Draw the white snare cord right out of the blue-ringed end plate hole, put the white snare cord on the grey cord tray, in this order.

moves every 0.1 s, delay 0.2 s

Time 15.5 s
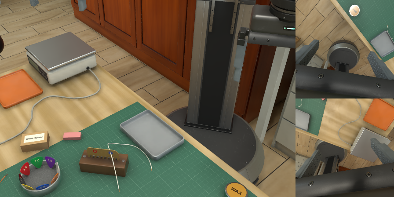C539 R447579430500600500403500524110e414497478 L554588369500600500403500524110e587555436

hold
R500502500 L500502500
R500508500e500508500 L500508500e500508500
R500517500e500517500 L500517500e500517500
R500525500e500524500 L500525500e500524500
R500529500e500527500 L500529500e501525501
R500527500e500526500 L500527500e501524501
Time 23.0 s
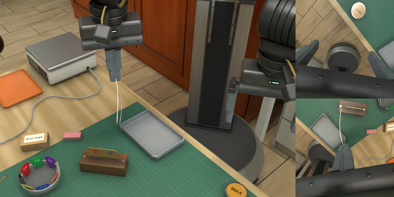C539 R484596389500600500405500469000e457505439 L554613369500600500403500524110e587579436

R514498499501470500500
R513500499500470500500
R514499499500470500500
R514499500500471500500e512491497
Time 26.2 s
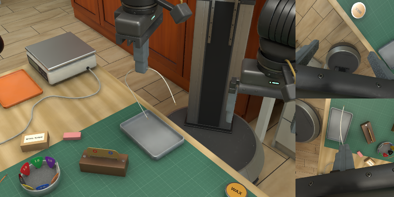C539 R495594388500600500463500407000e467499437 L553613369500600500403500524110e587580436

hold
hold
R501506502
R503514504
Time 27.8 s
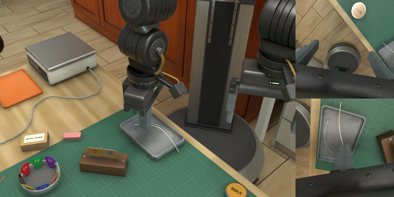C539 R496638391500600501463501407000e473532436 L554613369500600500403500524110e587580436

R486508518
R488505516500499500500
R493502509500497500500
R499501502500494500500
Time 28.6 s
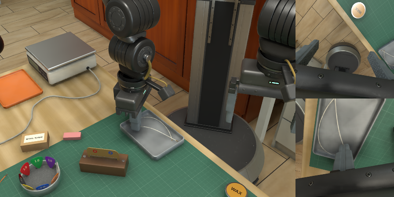C539 R491643398500600500471500404000e465534438 L553613369500600500403500524110e587580436

R505500493500488500500e509504498
R507500490500490500500
R507500487500495500500
R507500487500500500500
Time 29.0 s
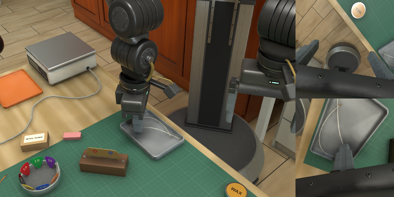C539 R493643395500600500490500401000e469535437 L553613369500600500403500524110e587580436

hold
R502500497
hold
R500500500
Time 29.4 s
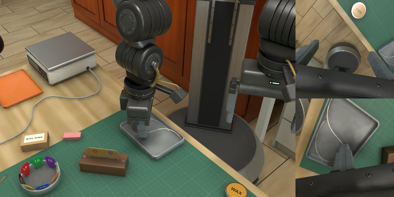C539 R495643392500600501490501401000e474536437 L554613369500600500403500524110e587580436

hold
hold
R500500500500500500513
hold
hold
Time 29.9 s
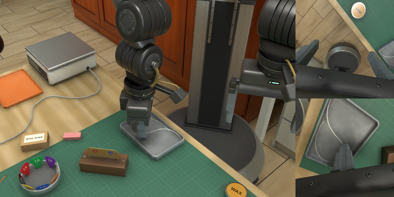C539 R495643392500600500490500401000e474536437 L554613369500600500403500524110e587580436

hold
R500498500
R500492500
R500483500
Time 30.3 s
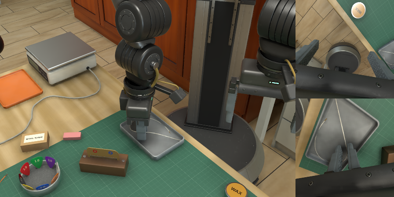C539 R494643392500600500490500401013e474536437 L553613369500600500403500524110e587580436

R500473501
R500466503500500500537
R501460508
R501456514500500500540
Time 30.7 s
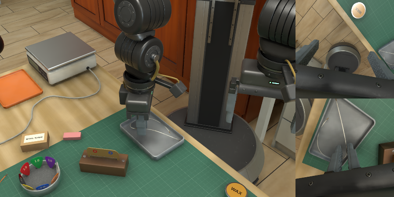C539 R495636392500600500490500401013e469529436 L553613369500600500403500524110e587580436

R501453518500500500540
R500454519500500500540e478462507
R500459517501500500540
R501468514501500500540
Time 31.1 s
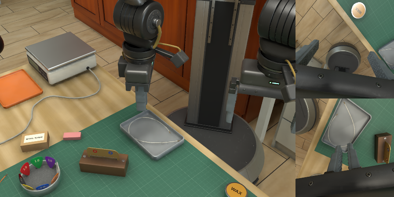C539 R495619397500600499490499401013e460515438 L553613369500600500403500524110e587579436

R501482508501500500540
R500493504501500500540
R499499500501500500540
R500500500500500500537
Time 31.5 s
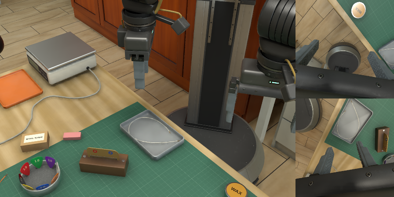C539 R495608402500600500490500401066e457508439 L554613370500600500403500524110e587579436

hold
hold
hold
hold
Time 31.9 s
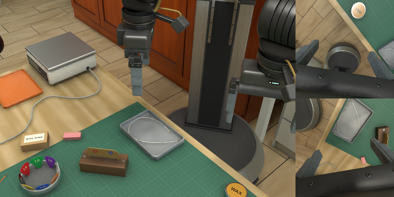C539 R495608402500600500490500401110e457508439 L553613369500600500403500524110e587579436

hold
hold
hold
hold
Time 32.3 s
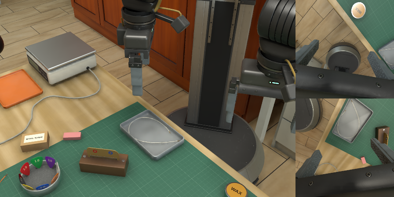C539 R495608402500600500490500401110e457508439 L553613369500600500403500524110e587579436

hold
hold
hold
hold
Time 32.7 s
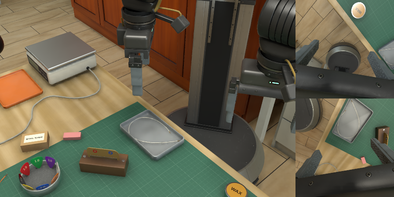C539 R495608402500600500490500401110e457508439 L554613369500600500403500524110e587579436

done
